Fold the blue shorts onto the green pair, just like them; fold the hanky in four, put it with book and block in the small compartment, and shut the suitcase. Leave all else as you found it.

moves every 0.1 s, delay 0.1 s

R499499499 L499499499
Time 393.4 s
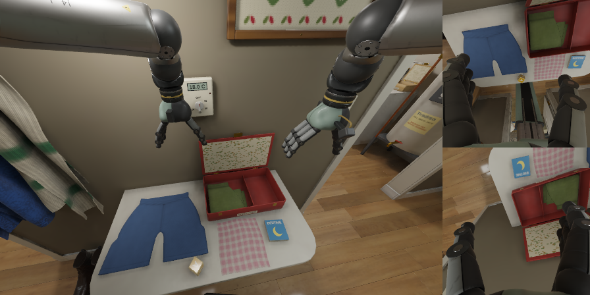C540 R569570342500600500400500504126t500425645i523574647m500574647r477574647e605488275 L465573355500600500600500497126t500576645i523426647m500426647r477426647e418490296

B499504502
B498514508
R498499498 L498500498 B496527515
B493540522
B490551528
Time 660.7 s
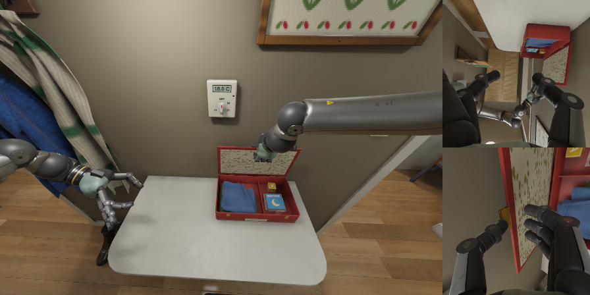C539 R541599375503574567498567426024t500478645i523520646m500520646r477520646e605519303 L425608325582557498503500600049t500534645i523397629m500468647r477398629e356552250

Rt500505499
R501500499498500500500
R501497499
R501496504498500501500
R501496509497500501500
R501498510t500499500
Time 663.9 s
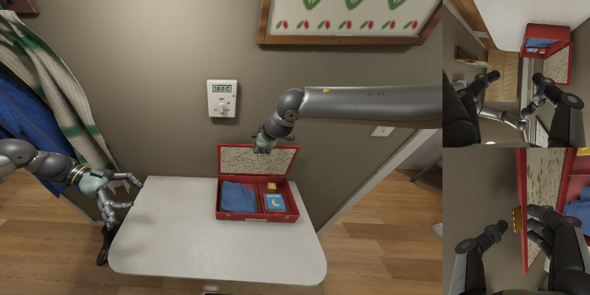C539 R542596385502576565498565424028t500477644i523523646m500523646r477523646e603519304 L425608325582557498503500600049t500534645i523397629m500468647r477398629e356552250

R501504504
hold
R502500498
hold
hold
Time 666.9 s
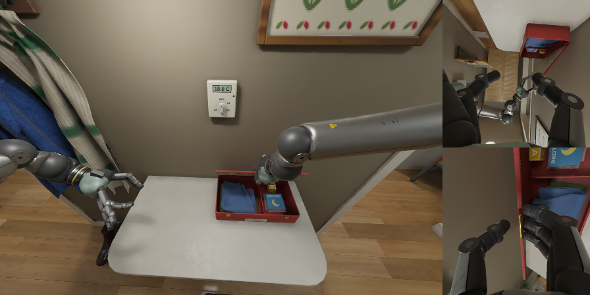C539 R541611354502579562498562421019t500481645i523518646m500518647r477518647e605521304 L425608325582557498503500600049t500534645i523397629m500468647r477398629e356552250

R500515481
R500516481501500500500
R500517482502500500500
R500518483502500500500
R500519484502500500500e482504511
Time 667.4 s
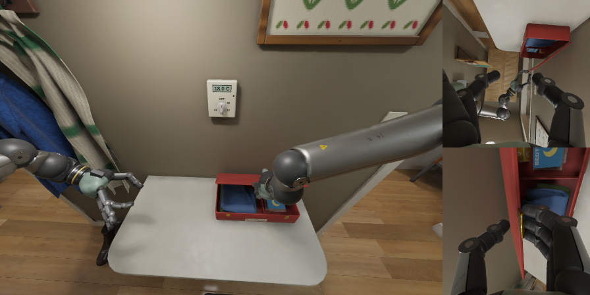C539 R540619344502578563498563423019t500481645i523518646m500518647r477518647e601524307 L425608325582557498503500600049t500534645i523397629m500468647r477398629e356552250

R500519486502500500500e477498511
R500518487503500500500e477503512
R500518488
R501519489502500500500
R501518490
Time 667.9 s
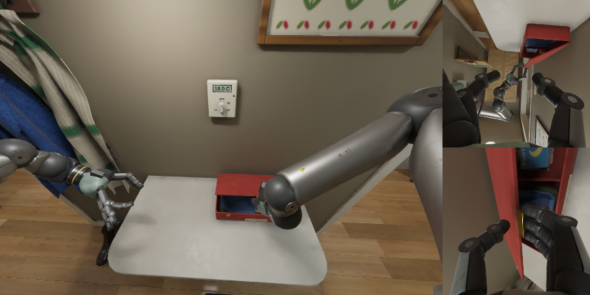C539 R540630338502575566498566425019t500481645i523518646m500518647r477518647e591527313 L425608325582557498503500600049t500534645i523397629m500468647r477398629e357552250

R501518490501500500500e475509510
R500517492501500500500e469503509
R500515493502500500500e475507508
R500515494
R501515495
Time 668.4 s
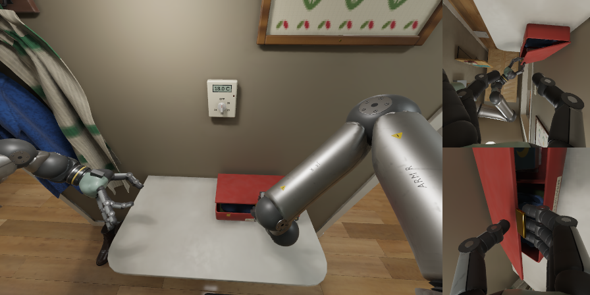C539 R540639334502573568498568427019t500481645i523518646m500518647r477518647e578532319 L425608325582557498503500600049t500534645i523397629m500468647r477398629e357552250

R502513495501500500500
R501512495
R500511496
R500510497501500500500
R501506497
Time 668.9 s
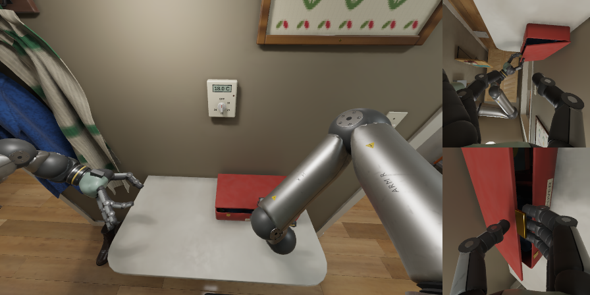C539 R540646332502572569498569428019t500481645i523518646m500518647r477518647e573540321 L425608325582557498503500600049t500534645i523397629m500468647r477398629e356552250

hold
hold
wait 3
R501501498
R501503498
R501505497
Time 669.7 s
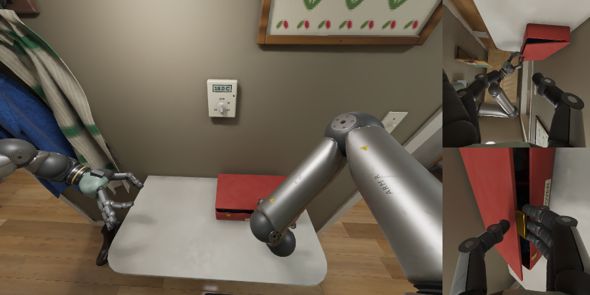C539 R540648332502572569498570428019t500481645i523518646m500518647r477518647e572542321 L425608325582557498503500600049t500534645i523397629m500468647r477398629e356552250

R501505497
R500506497
R500505498
R501505498501501500500e491505501
R501505498t500499500r500501500
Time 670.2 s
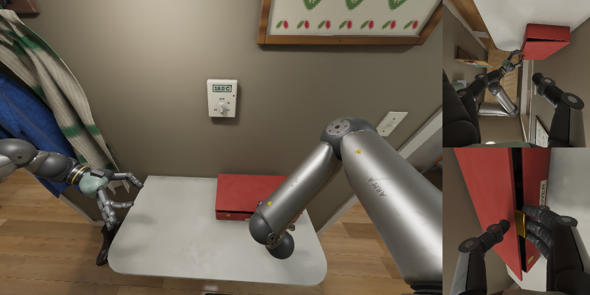C539 R540651331502572569498569428019t500481645i523518646m500518647r477518647e571546322 L425608325582557498503500600049t500534645i523397629m500468647r477398629e356552250

R500505498
R501504498
R501504499
R501504499i500501500
R501504498
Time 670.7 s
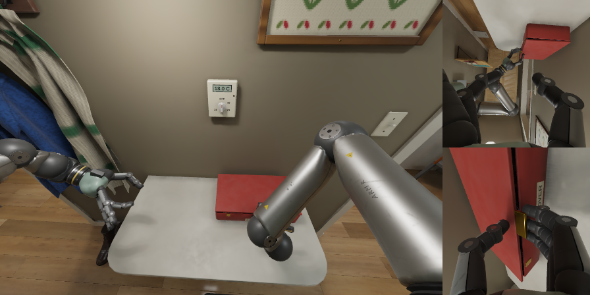C539 R540654331502571570497570429020t500480645i523518646m500518647r477518647e569548322 L425608325582557498503500600049t500534645i523397629m500468647r477398629e357552250

R501504498
R500504498
R500503498
R500503499501499500500i500499500
R501503499
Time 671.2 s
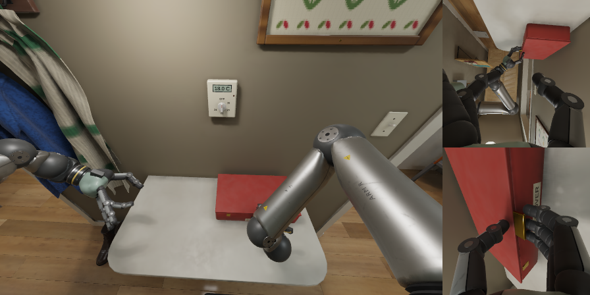C539 R540656331502571570497570429020t500480645i523519646m500518647r477518647e569550322 L425608325582557498503500600049t500534645i523397629m500468647r477398629e356552250

R501503499
R501504499
R501505499
R501499499
Rt500502500
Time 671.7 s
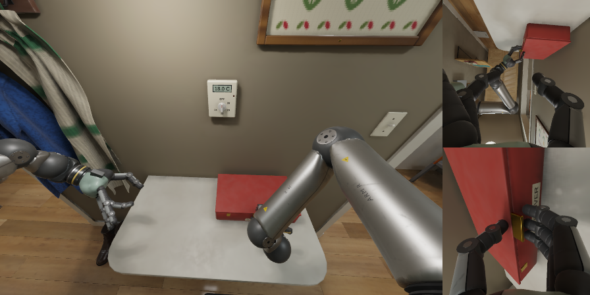C539 R540658332502570571498571430022t500479645i523518646m500518647r477518647e569552323 L425608325582557498503500600049t500534645i523397629m500468647r477398629e357552251

hold
hold
hold
hold
R501500496t500500501i500502500m500502500r500502500
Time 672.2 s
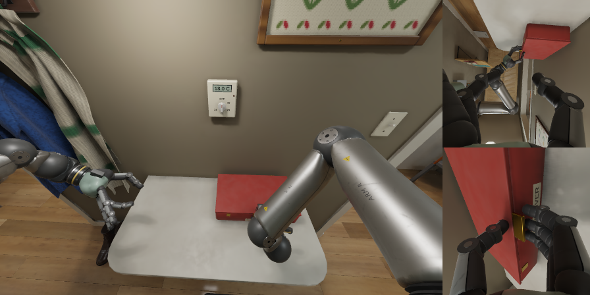C539 R540657332502571571498571429021t500480645i523518646m500518647r477518647e569551322 L425608325582557498503500600049t500534645i523397629m500468647r477398629e357552250

R500500495499501500500t500499500i500503500
R500500494t500497500i500504500m500504500r500504500
R501499493498500500500t500499500i500501500m500501500r500501500
R501498492498500500500t500497499i500504500m500504500r500504500
R501498492498500500500t500499499i500502500m500502500r500501500
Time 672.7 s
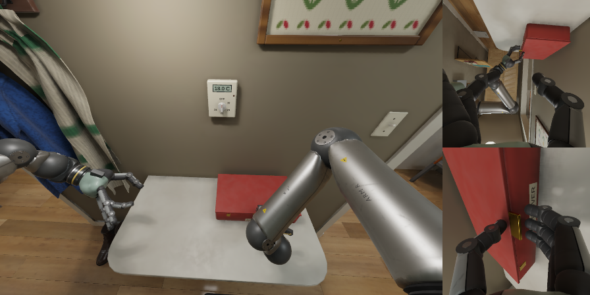C539 R540657330502572569498569428027t500476645i523521646m500521647r477521647e569552322 L425608325582557498503500600049t500534645i523397629m500468647r477398629e357552250

R501498490497500500500t500496499i500505500m500505500r500504500
R502496490496500500500t500499500i500501500m500502500r500501500
R504494490494500500500t500496500i500504500m500504500r500504500
R506493489493500501500t500498500i500502500m500502500r500502500
R508490489493500502500t500495500i500505500m500505500r500505500e540485491
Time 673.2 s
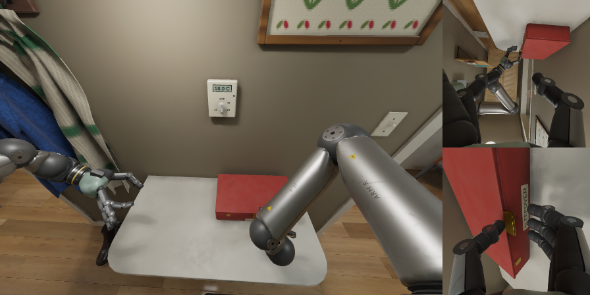C539 R541656326503577564498564423034t500474645i523525646m500525647r477525647e573548322 L425608325582557498503500600049t500534645i523397629m500468647r477398629e357552250

R511486490492500502500t500498500i500501500m500501500r500502500e557486482
R516482492490501503500t500496500i500504500m500504500r500504500e573485471
R518479492489501505500t500498500i500501500m500501500r500502500e582489458
R520477492489500506500t500495500i500505500m500505500r500505500e584500447
R522478493490500506500t500498500i500501500m500501500r500501500e571504444
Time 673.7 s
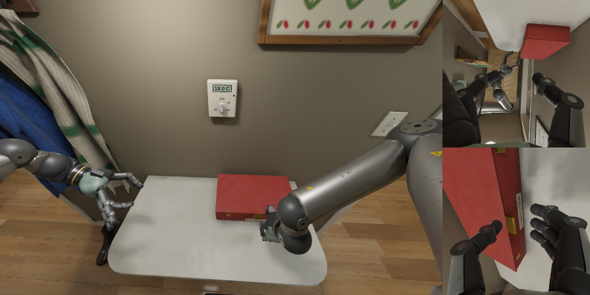C540 R548648321499587550494550414043t500469645i523529647m500530647r477530647e604541310 L425608325582557498503500600049t500534645i523397629m500468647r477398629e357552250

R525479494490500505500t500496500i500504500m500504500r500504500e556500445
R524479494491500504500t500498500i500502500m500501500r500501500
R524481494492501504500t500495500i500505500m500505500r500505500
R525482495492501504500t500498500i500501500m500502500r500501500
R525484495492501503500t500496500i500504500m500504500r500504500
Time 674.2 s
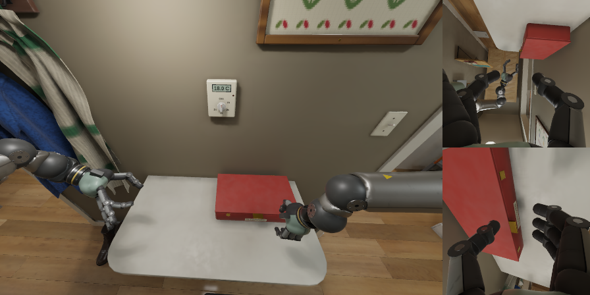C539 R560637318492594534490533406050t500465645i523533646m500533647r477533647e633540282 L425607325582557498503500600049t500534645i523397629m500468647r477398629e356552250

R524485496493501502500t500498500i500501500m500501500r500501500
R522486496494501502500t500495500i500505500m500505500r500505500
R519488496494501502500t500493500i500507500m500507500r500507500
R512493497t500490500i500510500m500510500r500510500
hold
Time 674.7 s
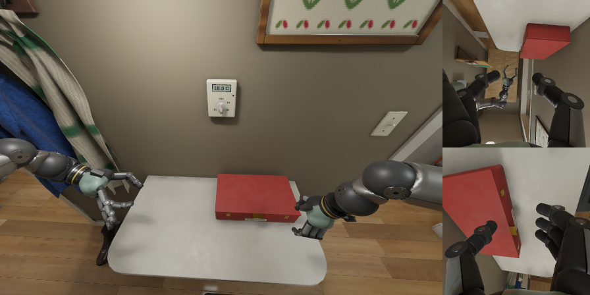C539 R571629316487597522487520403061t500460645i523539647m500539647r477539647e642541264 L425607325582557498503500600049t500534645i523397629m500468647r477398629e356552250

R501499499500500500500t500495500
hold
hold
R500500499
hold
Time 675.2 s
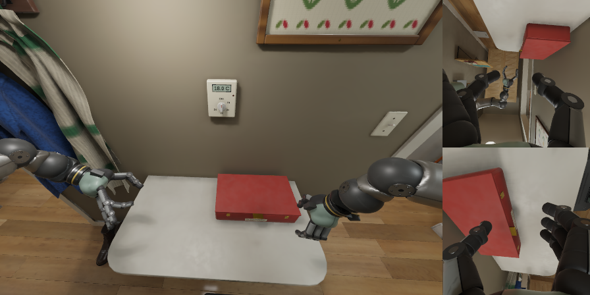C539 R573628316487597521487519403076t500453645i523546646m500546647r477546647e642541263 L425607325582557498503500600049t500534645i523397629m500468647r477398629e356552250

hold
hold
hold
hold
hold
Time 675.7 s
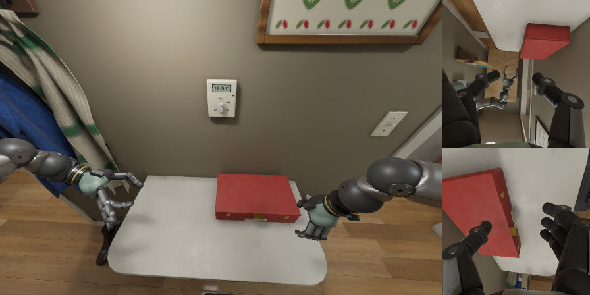C539 R572629316487597521487519403076t500453645i523546646m500546647r477546647e642541263 L425607325582557498503500600049t500534645i523397629m500468647r477398629e356552250

done
